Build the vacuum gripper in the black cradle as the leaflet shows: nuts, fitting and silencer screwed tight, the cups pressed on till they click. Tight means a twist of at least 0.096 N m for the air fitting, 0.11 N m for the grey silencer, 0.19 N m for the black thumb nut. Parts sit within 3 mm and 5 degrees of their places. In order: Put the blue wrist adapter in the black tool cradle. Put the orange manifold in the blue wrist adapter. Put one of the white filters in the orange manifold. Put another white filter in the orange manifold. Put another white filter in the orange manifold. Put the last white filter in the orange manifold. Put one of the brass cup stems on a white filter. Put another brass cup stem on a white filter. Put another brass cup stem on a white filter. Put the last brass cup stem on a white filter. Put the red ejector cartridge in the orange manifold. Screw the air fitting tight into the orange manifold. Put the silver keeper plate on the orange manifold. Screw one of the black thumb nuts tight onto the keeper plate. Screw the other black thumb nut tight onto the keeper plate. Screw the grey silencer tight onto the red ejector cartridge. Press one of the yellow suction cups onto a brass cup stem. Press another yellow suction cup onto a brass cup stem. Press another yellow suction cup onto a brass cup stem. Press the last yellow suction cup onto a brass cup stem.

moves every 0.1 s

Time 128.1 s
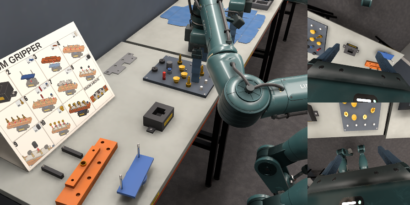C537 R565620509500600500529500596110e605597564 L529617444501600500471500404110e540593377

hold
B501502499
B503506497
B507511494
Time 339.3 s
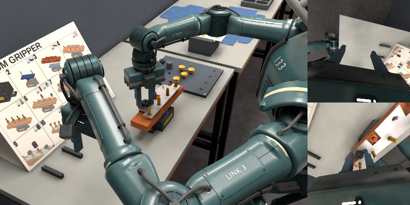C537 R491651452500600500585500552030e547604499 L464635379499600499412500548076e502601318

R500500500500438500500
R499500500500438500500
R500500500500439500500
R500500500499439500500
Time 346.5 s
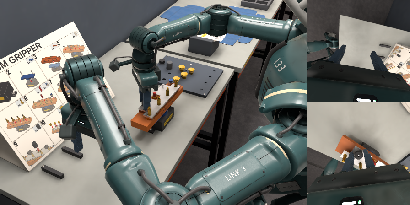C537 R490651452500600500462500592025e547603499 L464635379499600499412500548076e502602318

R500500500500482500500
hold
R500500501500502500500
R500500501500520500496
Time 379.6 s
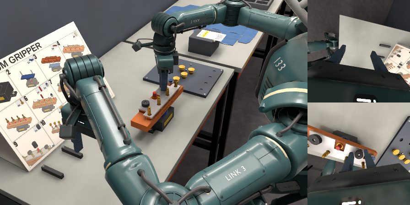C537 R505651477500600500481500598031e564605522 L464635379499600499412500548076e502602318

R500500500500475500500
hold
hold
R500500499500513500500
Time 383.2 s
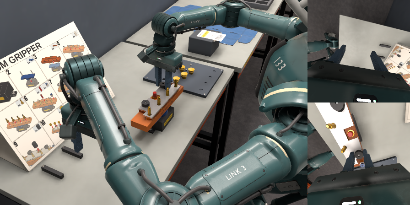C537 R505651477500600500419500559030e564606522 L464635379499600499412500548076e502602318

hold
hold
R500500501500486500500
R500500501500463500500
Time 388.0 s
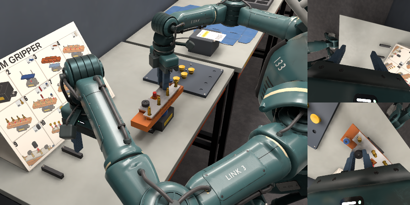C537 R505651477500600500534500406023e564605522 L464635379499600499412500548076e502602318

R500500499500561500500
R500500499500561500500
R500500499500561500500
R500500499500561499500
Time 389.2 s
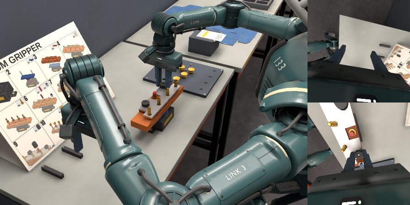C537 R505651477500600500418500557023e564607521 L464635379499600499412500548076e502602318

hold
hold
hold
R500500499500499500514
R500500499500499500508
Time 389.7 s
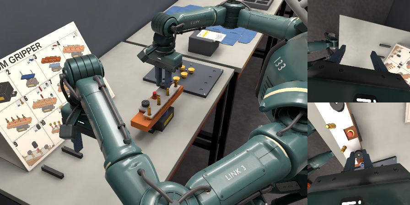C537 R505651477500600500419500559026e564607521 L464635379499600499412500548076e502602318

R500500500
hold
R500500501500488500500
R500500500500465500500
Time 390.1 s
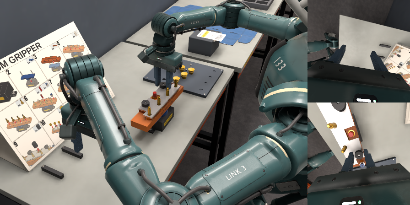C537 R505651477500600500415500553031e564607521 L464635379499600499412500548076e502602318

R500500500500448500500
R500500500500443500500
R500500500500443500500
R500500500500442500500
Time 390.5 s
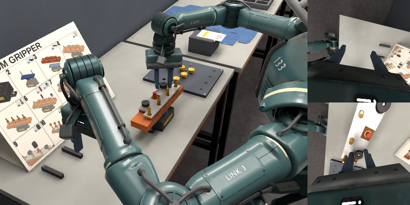C537 R505651477500600500402500479031e564606521 L464635379499600499412500548076e502602318

R500500500500442500500
R500500500500442500500
R500500500500442500500
R500500500499442500500
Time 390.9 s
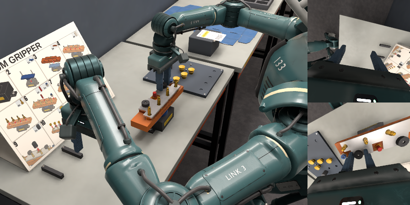C537 R505651477500600500451500413031e564606521 L464635379499600499412500548076e502602318

R500499500499442500500
R500499500500442500500
R500500500500442500500
R500500500500442500500
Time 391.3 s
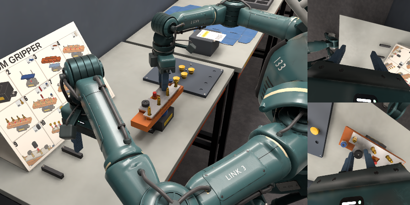C537 R505651477500600500532500405031e564605521 L464635379499600499412500548076e502602318

R500500500500442500500
R500500500500442500500
R500500500499442500500
R500500500499442500500
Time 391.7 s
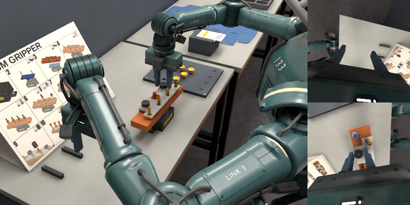C537 R505651477500600500592500460031e564605522 L464635379499600499412500548076e502602318

R500500501500442500500
R500500500500442500500
R500499500500455500469
R500500500500477500500
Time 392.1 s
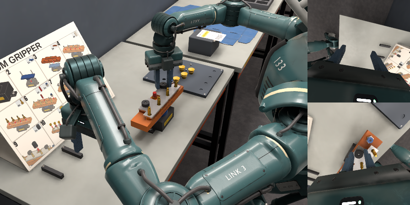C537 R505651477500600500593500536026e564605522 L464635379499600499412500548076e502602318

R500500500
hold
R500500500500512500500
R500500500500533500500
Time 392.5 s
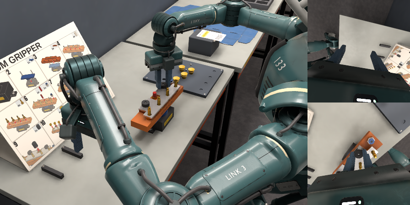C537 R505651477500600500593500536024e564605522 L464635379499600499412500548076e502602318

R500500500500548500500
R500500500500553500500
R500500500500554500500
R500500500500554500500
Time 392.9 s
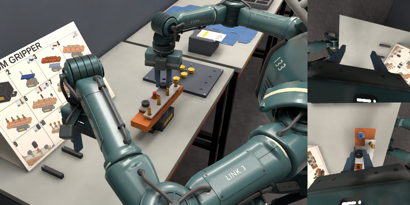C537 R505651477500600500593500464024e564605522 L464635379499600499412500548076e502602318

R500500500500554500500
R500500500500555500500
R501500500500555500500e500497500 Le501500500
R501500500500554500500
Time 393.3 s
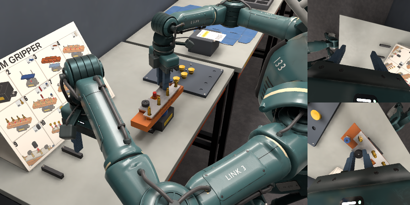C537 R505651477500600500541500409024e564605522 L464635379499600499412500548076e502602318

R501500500500554499500
R501500499500554499500
R501500499500547500500
R501500499500534500500
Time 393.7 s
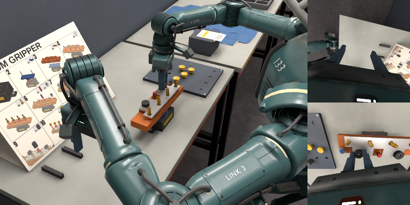C537 R505651477500600500468500405024e564605522 L464635379499600499412500548076e502602318

R501500499500525499500
R500500499500522499500
R499500499500521500500
R499500500500521500500
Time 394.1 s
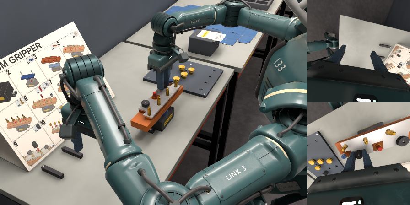C537 R505651477501600500439500421023e564605522 L464635379499600499412500548076e502602318

R499500500500518500500
R499500500500513500500
R499500500500510501500
R500500500500498500500
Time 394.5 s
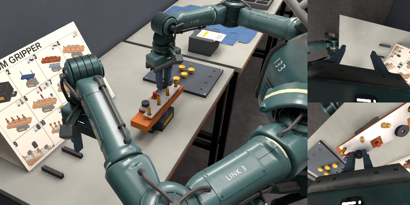C537 R505651477500600500424500435023e564606522 L464635379499600499412500548076e502602318

hold
hold
hold
hold
R501500500500506500500
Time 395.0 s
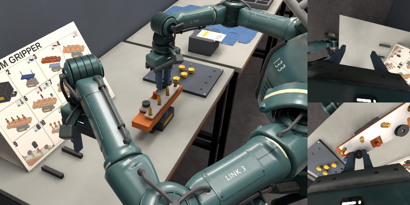C537 R505651477500600500427500432022e564606521 L464635379499600499412500548076e502602318

R501500500500512500500
R500500500500511500500
hold
hold
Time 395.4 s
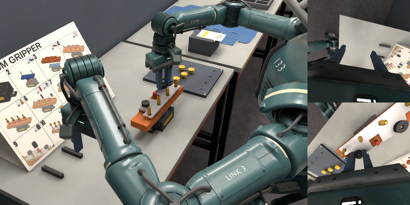C537 R505651477500600500419500441022e564606522 L464635379499600499412500548076e502602318

R500500500500501500515
R500500500500501500507
hold
hold
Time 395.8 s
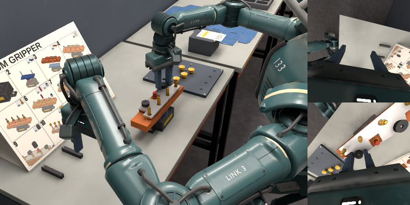C537 R505651477500600500419500442029e564606522 L464635379499600499412500548076e502602318

hold
hold
R500492500
R500484500
R500480503500499500500
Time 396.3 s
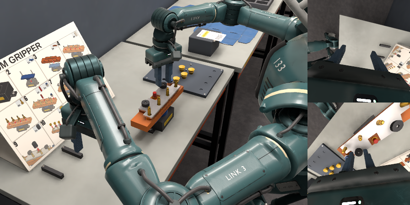C537 R505647477500600500419500442029e564604521 L464635379499600499412500548076e502602318

R501483506500495499509
R501491512500484500500
R502499517500470500500
R503506525500457500500
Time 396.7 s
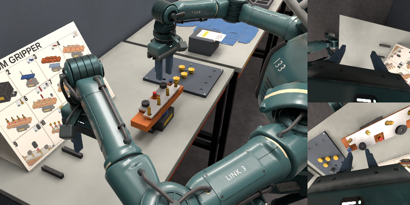C537 R506644482501600500440500420038e566602523 L464635379499600499412500548076e502602318

R503509532500449500500
R504511536500446500500
R504511536500445500500
R504510536499444500500
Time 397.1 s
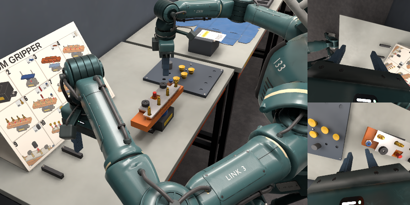C537 R508648497501600500514500401038e573604529 L464635379499600499412500548076e502602318

R504510536499444500500
R504511536500444500500
R504511535500444500500
R504510535500444500500
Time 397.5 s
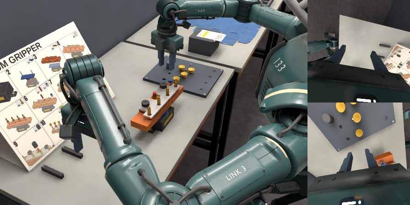C537 R509652512501600500581499441038e579606533 L464635379499600499412500548076e502602318

R504510536500444500500
R505511536500444500500
R505511535499444500500
R504511535499444500500
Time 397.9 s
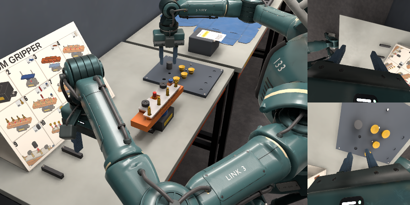C537 R511657527501600500598500518038e585608536 L464635379499600499412500548076e502602318

R504510536500445500500
R503510533500448500500
R503508529500452500500
R503506521500462500500
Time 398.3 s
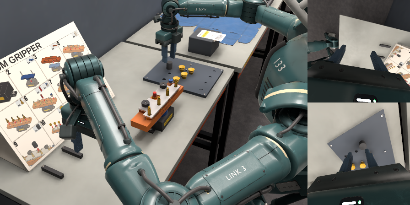C537 R513661540501600500562500578038e587608537 L464635379499600499412500548076e502602318

R502505514500472500500
R501506508500484500500
R500507506
R500505504
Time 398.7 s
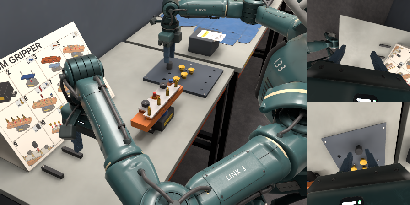C537 R513663544501600500546500589038e587609537 L464635379499600499412500548076e502602318

hold
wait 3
R501507499
R501514498
R501517498
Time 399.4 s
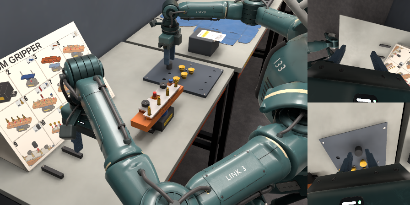C537 R514666544501600500546500589038e588611537 L464635379499600499412500548076e502602318

R500514499
R500508500
R500503500
hold
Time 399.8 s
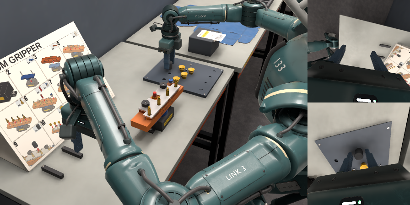C537 R514670543501600500546500589038e587612537 L464635379499600499412500548076e502602318

R500500500500500500462
hold
hold
hold
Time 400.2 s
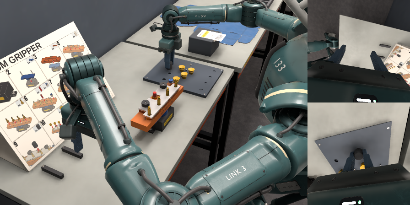C537 R514670543501600500546500589024e588612537 L464635379499600499412500548076e502602318

hold
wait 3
R500492499
R500483497500499500500
R498480490500497501500
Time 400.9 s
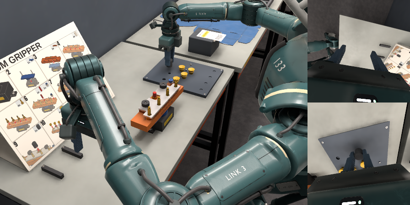C537 R514666542500600500545500589024e588611537 L464635379499600499412500548076e502602318

R496482480500493500500
R493483467500488500500
R491482455500484500500
R490481449500483500500e486489494
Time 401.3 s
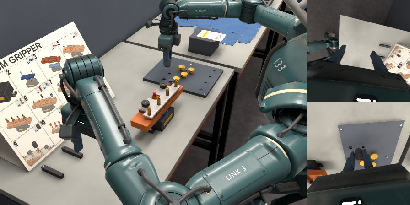C537 R510658527500600500528500596024e585608536 L464635379499600499412500548076e502602318

R490481447500482500500e483489492
R490481447500482500500
R490481446499482499500
R490481446499482499500
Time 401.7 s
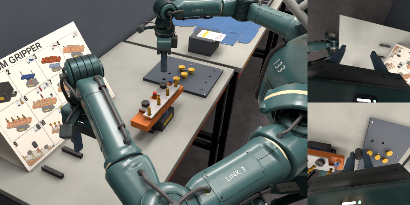C537 R506650505501600500502500600024e577604531 L464635379499600499412500548076e502602318

R490481446500482500500
R490483447500481500500
R489484446499480500500
R489487446499481500500
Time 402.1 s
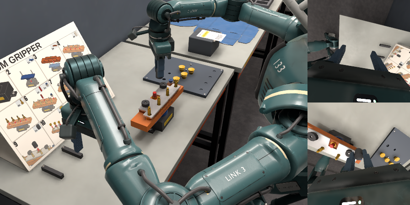C537 R502643482501600500474500597024e565601523 L464635379499600499412500548076e502602318

R490491448500483500500
R492495457500486501500
R494498467499488501500
R496503480499493500500
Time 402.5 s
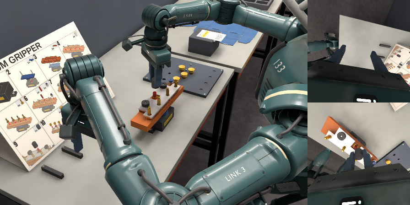C537 R498641466500600500456500590024e556599513 L464635379499600499412500548076e502602318

R498507489
R499506496
hold
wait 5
R500501501
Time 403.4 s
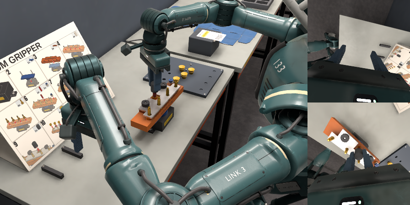C537 R498643464500600500455500590024e555600511 L464635379499600499412500548076e502602318

R500503501
R500504500
R500505500
R500505500
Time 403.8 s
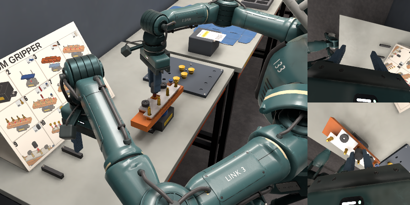C537 R498645464500600500456500590024e555601511 L464635379499600499412500548076e502602318

R500506500
R500506500
R500506500
R500505500
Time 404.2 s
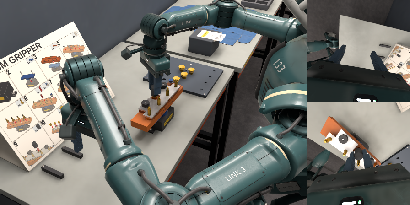C537 R498647464500600500456500590024e555602511 L464635379499600499412500548076e502602318

R500505500
R500506500
R500506500
R500504500
